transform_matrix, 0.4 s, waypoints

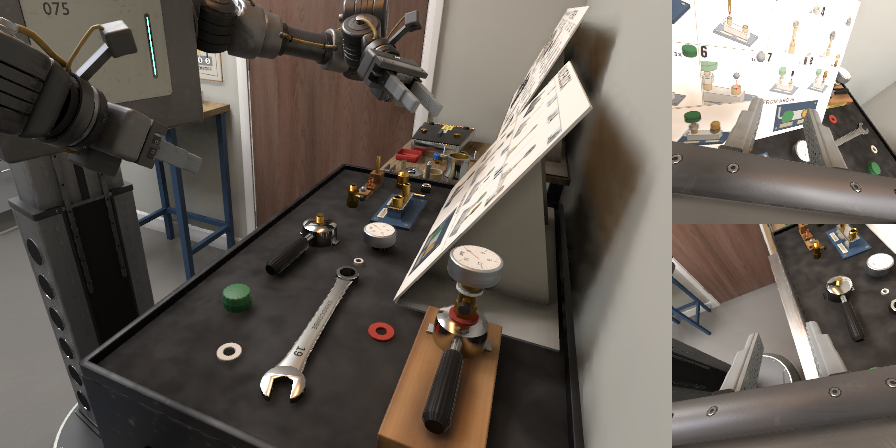R 396 -87 160, -10 83 -55, 99 8 -6, 46. L 565 261 195, 84 -40 -37, -34 -91 22, 44. Camera 845 -393 337, -49 74 -46, 82 57 4
right matrix: 0.003 0.995 -0.102 0.396 0.553 0.084 0.829 -0.087 0.833 -0.059 -0.550 0.160; gripper: 0.046
left matrix: 0.430 -0.342 0.835 0.565 0.057 -0.913 -0.403 0.261 0.901 0.221 -0.374 0.195; gripper: 0.044

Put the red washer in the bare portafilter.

right matrix: -0.073 0.994 -0.087 0.402 0.663 0.114 0.740 -0.026 0.745 -0.004 -0.667 0.105
left matrix: 0.527 -0.371 0.765 0.625 -0.048 -0.911 -0.409 0.130 0.848 0.179 -0.498 0.149
